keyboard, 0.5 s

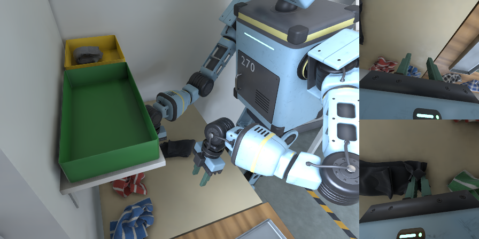R -105 757 665, 1 100 -1, -93 1 -36, 11. L 79 643 445, -23 97 -11, 44 0 -90, 41. Base. Camera 1553, 1 65 76, 100 -1 0

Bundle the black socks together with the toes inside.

R> d3 w2 x4
